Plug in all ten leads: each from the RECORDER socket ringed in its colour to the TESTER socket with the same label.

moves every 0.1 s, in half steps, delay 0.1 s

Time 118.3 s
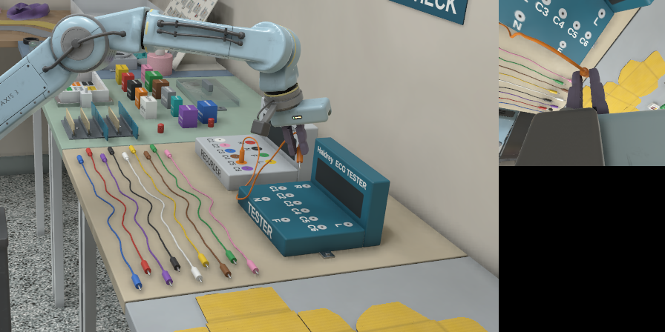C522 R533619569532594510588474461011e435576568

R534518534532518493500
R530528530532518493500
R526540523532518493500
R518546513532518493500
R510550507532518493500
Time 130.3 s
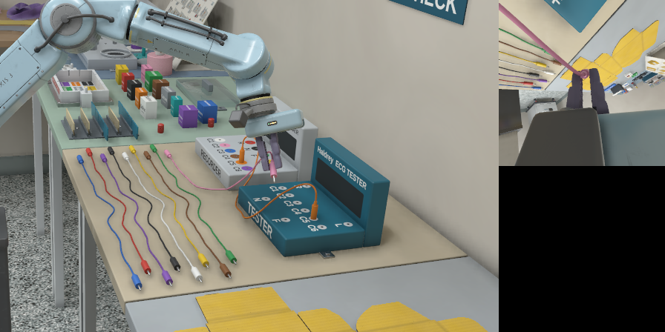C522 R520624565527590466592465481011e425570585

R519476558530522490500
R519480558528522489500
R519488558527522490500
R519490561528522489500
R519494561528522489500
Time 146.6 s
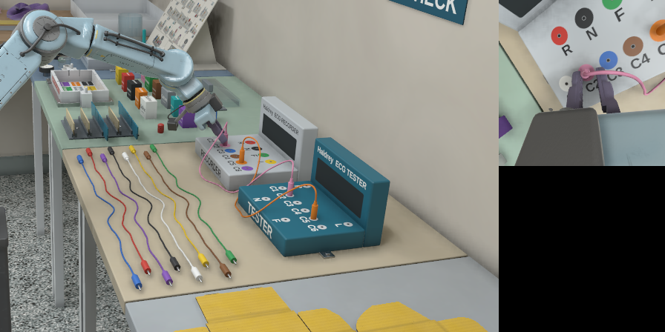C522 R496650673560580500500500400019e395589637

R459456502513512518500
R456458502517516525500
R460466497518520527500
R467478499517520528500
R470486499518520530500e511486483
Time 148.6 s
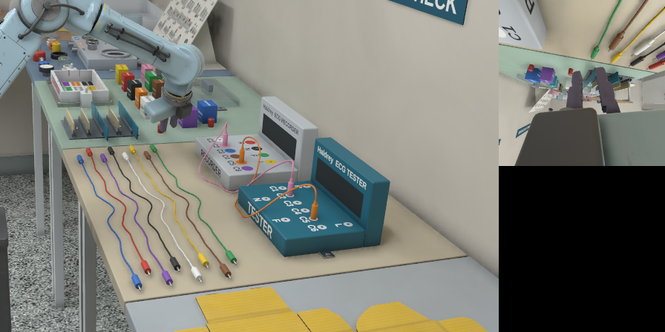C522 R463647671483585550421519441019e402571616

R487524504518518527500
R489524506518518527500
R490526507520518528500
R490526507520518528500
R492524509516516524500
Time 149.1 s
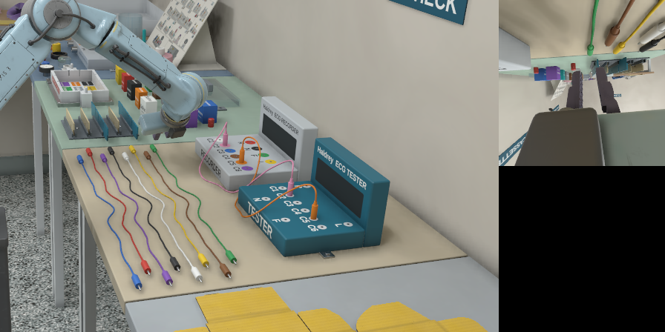C522 R460653672473568568409506458019e409574615

R493524510511512517500
R494522509507508510500
R497516506503504506500
R499508504
hold
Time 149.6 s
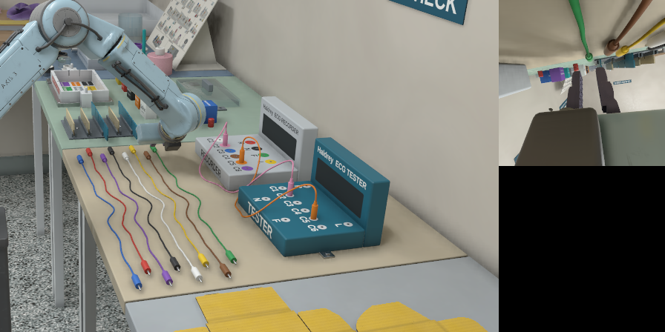C522 R459658674472562573406500465019e411577616

hold
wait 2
R489510511
R479520524501502499500
R482526530
R489522525
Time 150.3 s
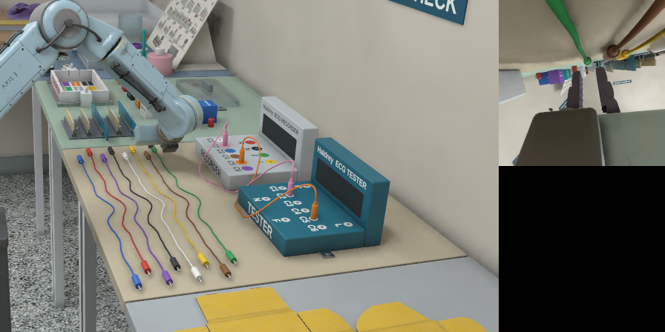C522 R456661678473562574406500465019e410579619

R494514517
R496506507
hold
hold
R500500500500500500481
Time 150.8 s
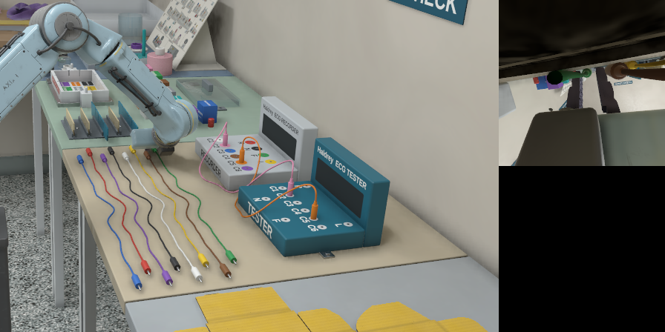C522 R455664681473562574406500465019e410580620

hold
hold
hold
hold
hold
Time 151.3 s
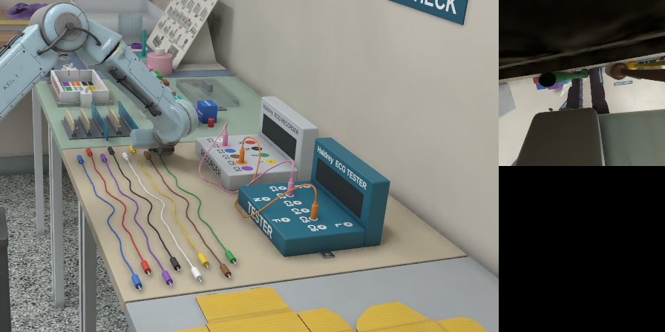C522 R455664681473562574406500465011e410580620

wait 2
R503478500499496496500
R506454500496492490500
R511430497491486480500
R518422496489480475500
R525424494486478472500
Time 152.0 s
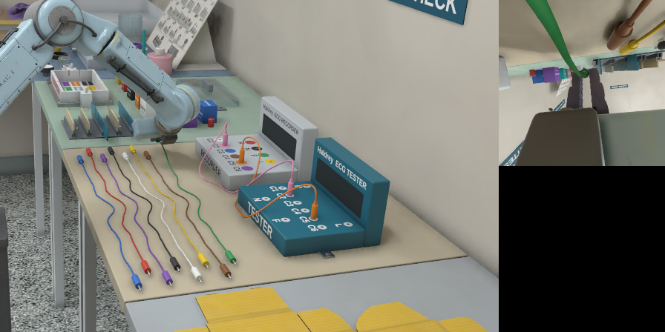C522 R457653681474567569410508458011e406574617

R530434493486478472500
R531444494487478470500
R535446493487478470500
R538450490487478470500
R542454489489478472500
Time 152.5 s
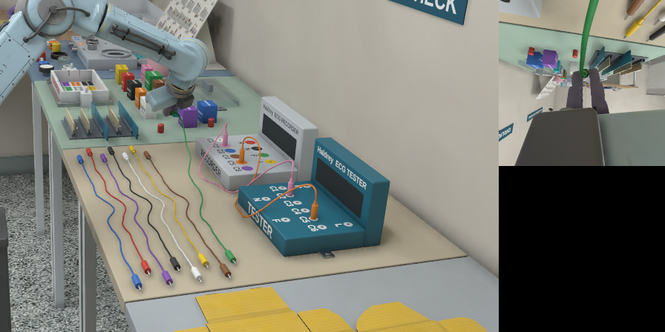C522 R465636678481582554425524438011e404572616

R544458490489478472500
R545462489486478472500
R548466486486478472500
R549468484487478470500
R551470486487478470500
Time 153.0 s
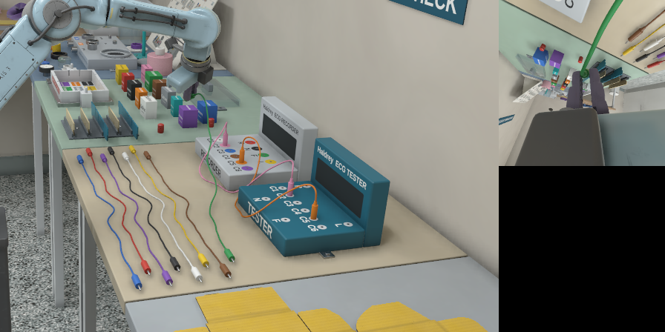C522 R478625675494591541448532421011e409575616

R552474484487478470500
R554480486489478472500
R552482484489478472500
R554488483487480470500
R554490483487478470500
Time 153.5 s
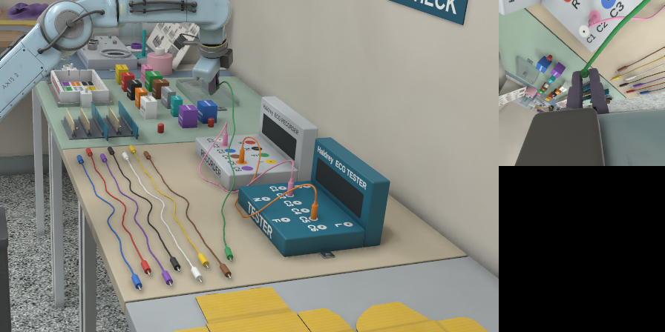C522 R491619671510594531472533410011e414579616

R554492483487478470500
R554498483487478470500
R554502483487478470500
R554506483487478470500
R554514483487478470500
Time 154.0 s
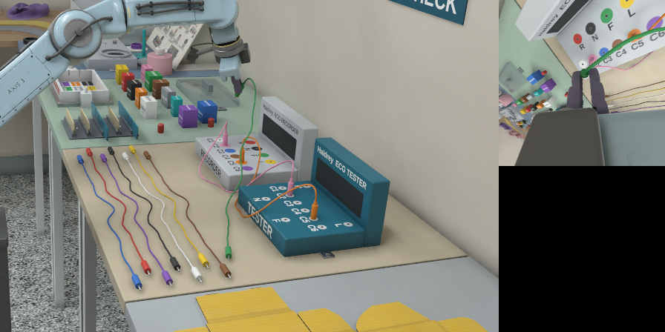C522 R507618666532592523503524403011e419584615

R549518484489480472500
R542528486489480472500
R537540489489478472500
R524548493490480473500
R514556494490484476500
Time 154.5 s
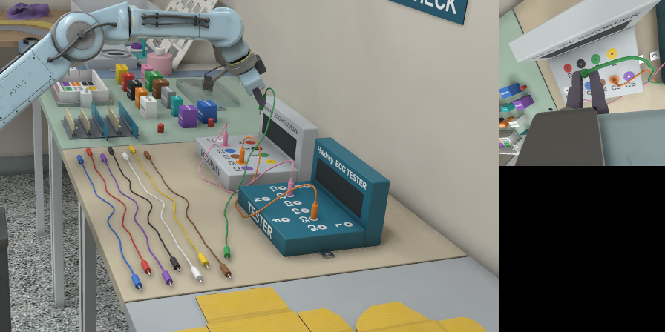C522 R519626662550584522527509404011e418583615

R504562499491488483500
R500562500496492490500
R499558501
R497548500
R499536501
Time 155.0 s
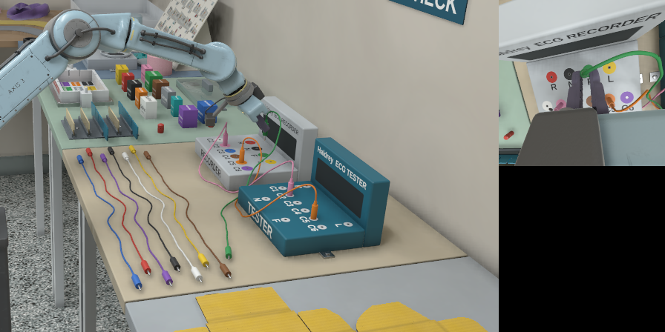C522 R520642661558579522536501407011e417584617

R500520500
R500510500
hold
hold
hold
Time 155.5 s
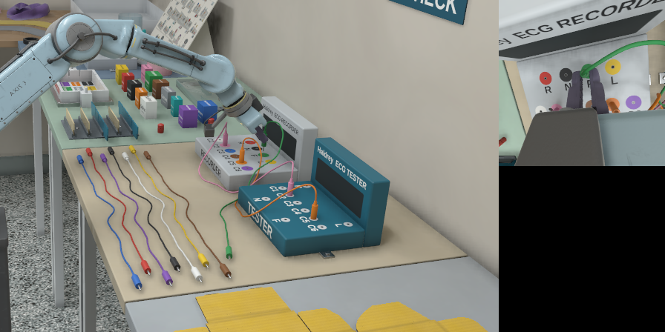C522 R519646661558579522536501407011e418585618

hold
R503504497
R503510497
R503512497
R500510500
R500514500
R500518500
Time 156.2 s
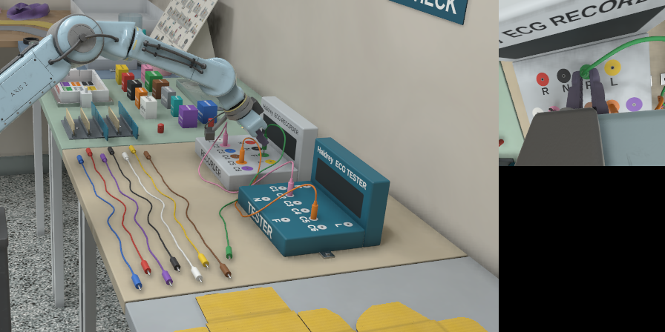C522 R520648661558579522536501407011e418586618

R500520500
R500526500
R500528500
R500532500499500501500
R500532500
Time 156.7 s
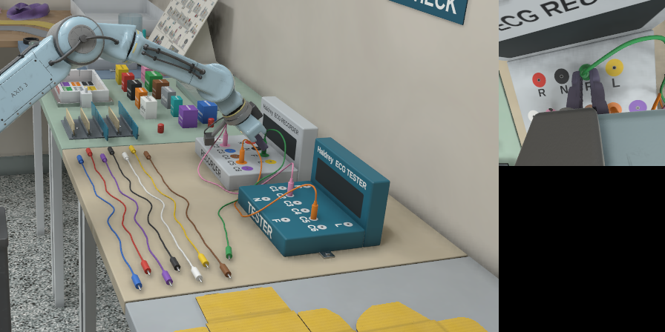C522 R520651661559578523536500407011e419586618

R500522500
R500510500
R500500500
R500496500
hold
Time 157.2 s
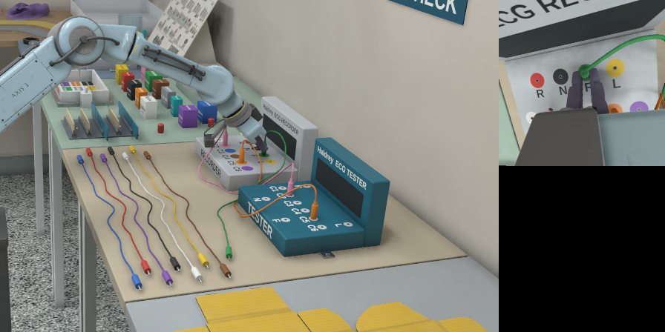C522 R520652661558578522536500407011e419586618

hold
R500496500500500500510
R500496500500500500508
hold
hold
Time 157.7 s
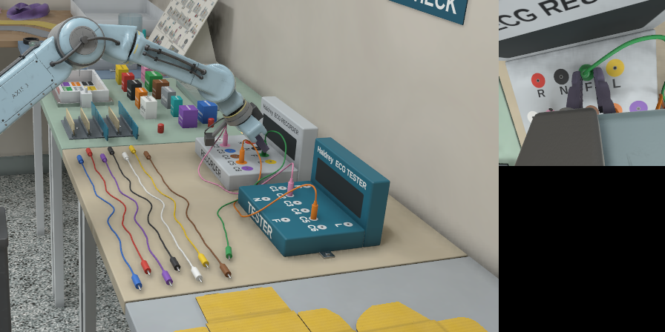C522 R520651661558579522536500407019e419586618

hold
hold
R487486493494498503500
R474470483490494507500
R464456462483486511500
R464458442475482517500e482460476
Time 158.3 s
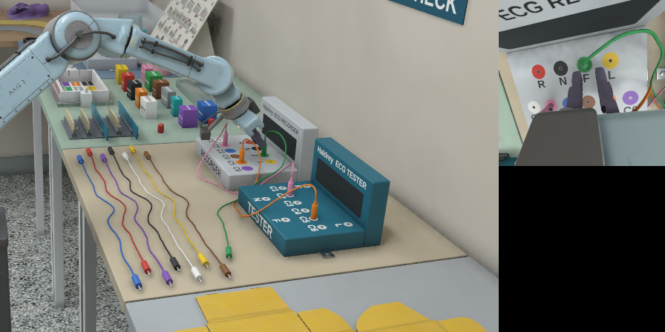C522 R516647658554582520539497408019e417584617

R469464432470480518500e489468475
R476476431470480518500
R481484425470480518500
R483488424470480518500
R484494422470480518500
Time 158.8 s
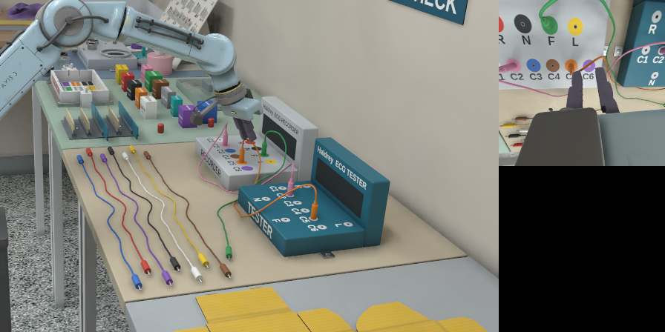C522 R508639638536593504559481422019e415574609

R487496419470480518500
R487498422470480518500
R487500422470480518500
R488502421470480518500
R488502421472482520500
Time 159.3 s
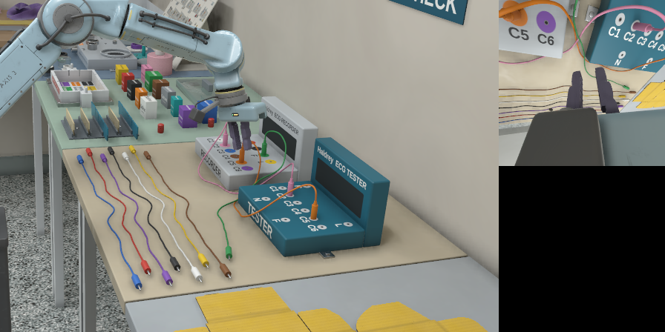C522 R505638616520596483576474441019e417573604

R490506422470482518500
R490508422472480517500
R491510421472480517500
R491510421470480518500
R491512424470480518500
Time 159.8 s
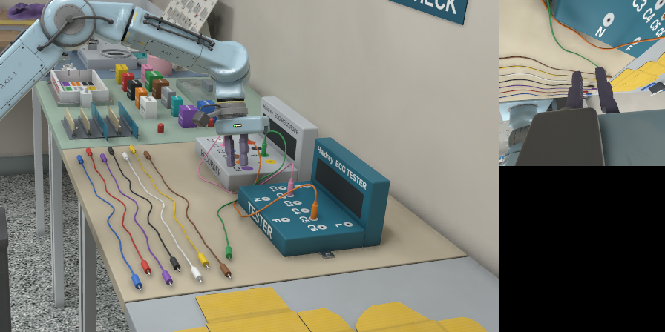C522 R502640595509591461590475463019e419573601

R493514422470480518500
R494518424472480517500
R493522425470480518500
R493524425470480518500
R494530429470480518500
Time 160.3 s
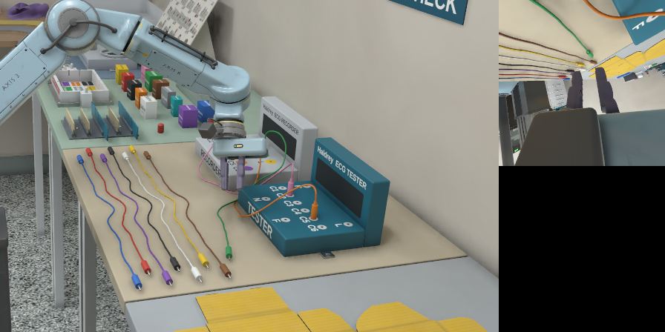C522 R500646574504579438598485487019e422575601

R496536436472482517500
R497540441472482517500
R498540451476482516500
R498536465480486511500
R499526479489492506500
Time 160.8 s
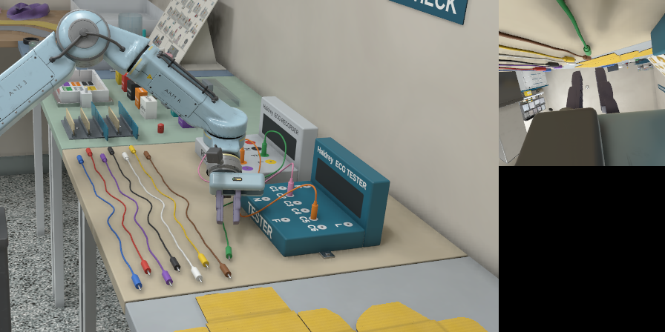C522 R499656560504563423600499505019e426582604

R501518490
R500508494
R500502500500500500500
hold
hold
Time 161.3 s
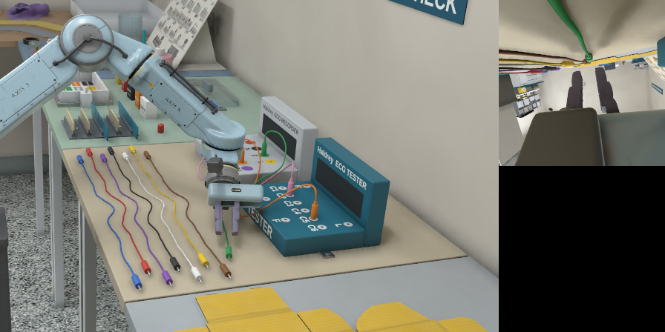C522 R499658558505562421600500506019e427583605

hold
R504512487
R510524476500502500500
R508526472
R504522473
R501514482
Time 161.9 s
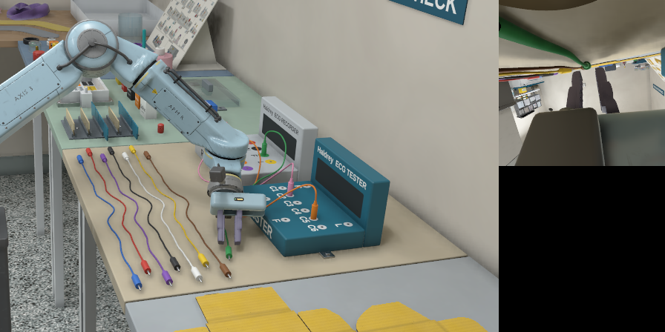C522 R500662554504562421600500505019e430585603

R501508490
hold
hold
R500500500500500500481
hold
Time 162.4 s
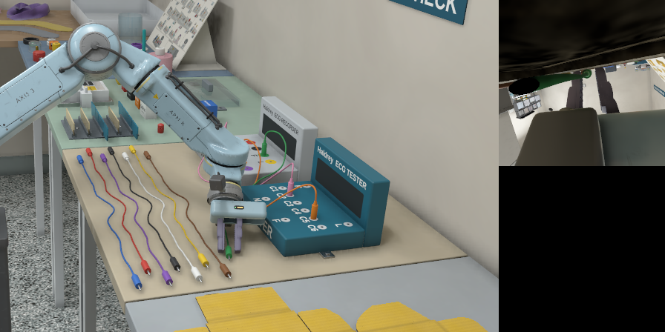C522 R500664552504562421600500505018e431586602

hold
hold
hold
hold
R501478501506502497500
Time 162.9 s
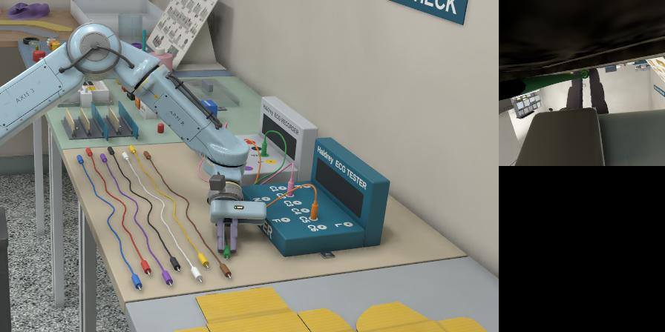C522 R500664552504562421600500505010e431586602

R501452501511506494500
R504428501521512490500
R509420506528514489500
R510418507532516487500
R511430508535516487500
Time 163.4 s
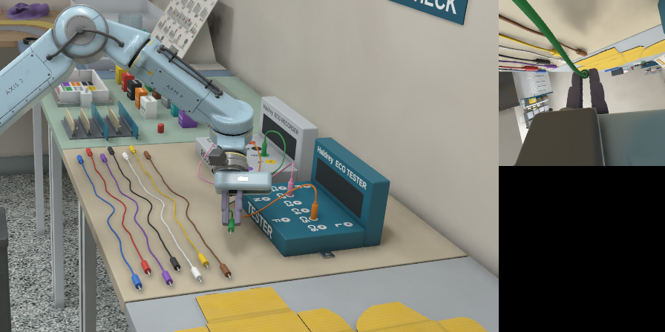C522 R502648553503574433600492496010e427577595

R514436511534516486500
R516440513532514487500
R518440515532514487500
R523442517534516486500
R526446520534516486500
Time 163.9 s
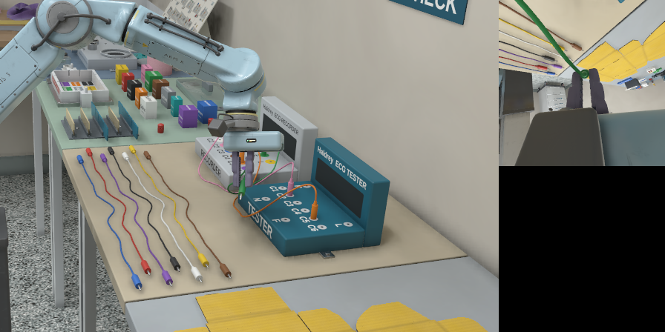C522 R507629557507592461595483476010e423567581

R530450524534516486500
R534458528532516487500
R540468534532516487500
R541484535534516486500
R543496537534514486500
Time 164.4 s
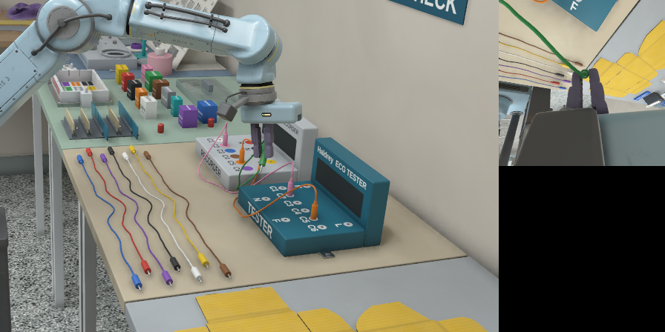C522 R517619565516598489588481456010e427569574

R544506535534514486500
R544518535534516486500
R535530530534516486500
R530542524531516486500
R520552514534516486500
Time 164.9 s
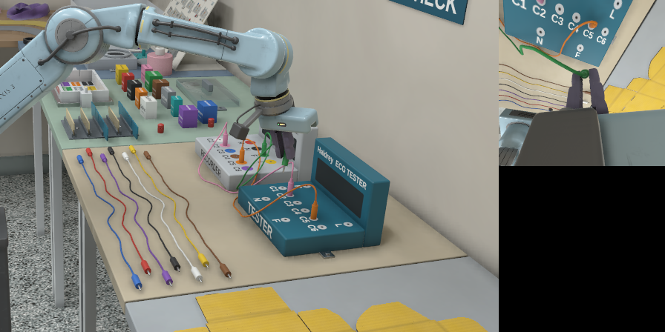C522 R527625573529594516578486439010e431572570

R510556507534516486500
R504560499534516486500
R500560497531516486500
R497556494527514487500
R496548496521510490500
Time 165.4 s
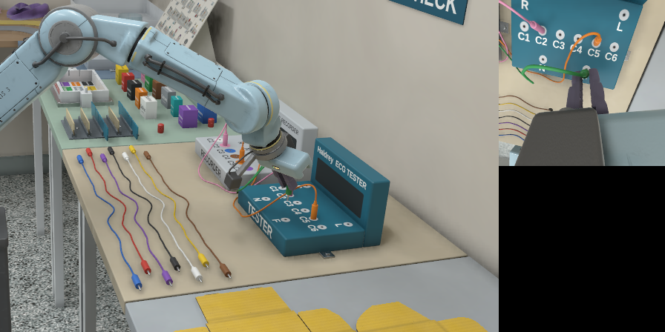C522 R528640574544582537567497426010e430570561

R499536499513506496500
R499522499
R500510500501500499500
hold
hold
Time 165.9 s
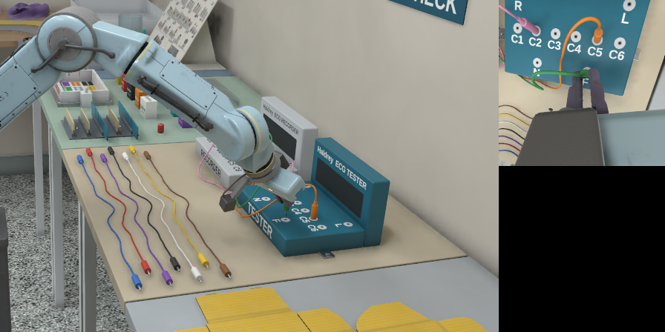C522 R528646573547578541565500424010e431570558

hold
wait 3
R501504501
R501508501
R500510503
R499510501
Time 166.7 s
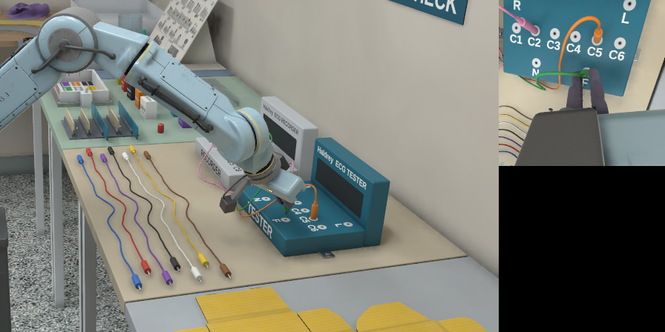C522 R528647574547578541565500424010e431571558

R500514500
R501518499
R500520500
R500524500
R500526500
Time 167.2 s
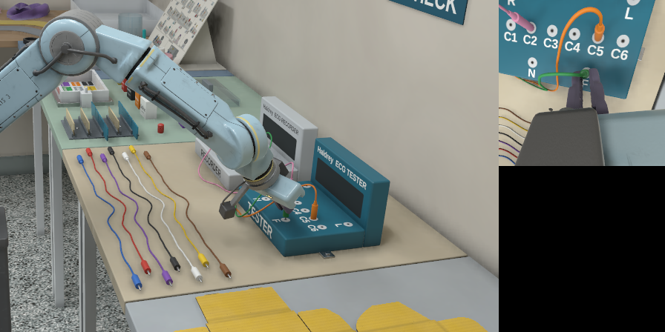C522 R528650574548578541565499424010e432572557

R500532500
R501530501
R500522500
R500510500
R500500500
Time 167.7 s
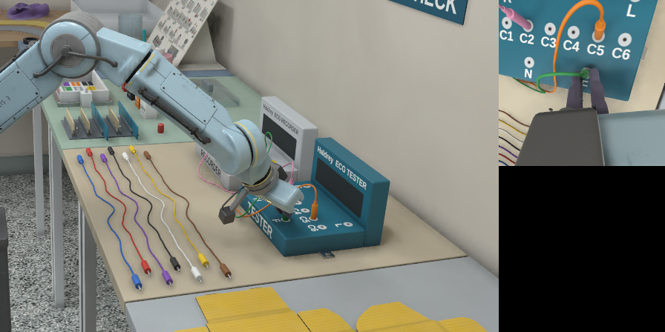C522 R528652574549577541565499424010e432572556

R500496500
hold
hold
R500496500500500500510
R500496500500500500509
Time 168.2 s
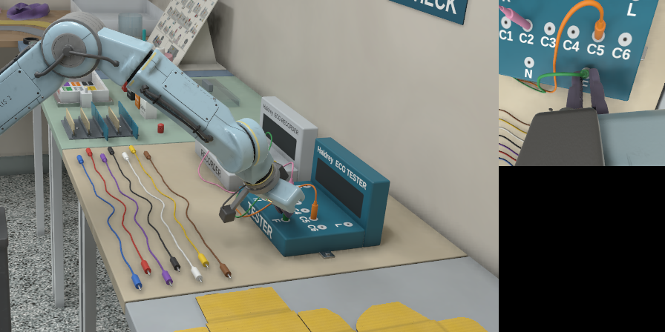C522 R528652574547578541565500424010e433572557

hold
hold
hold
hold
R489486492494498503500
R474468483487494504500
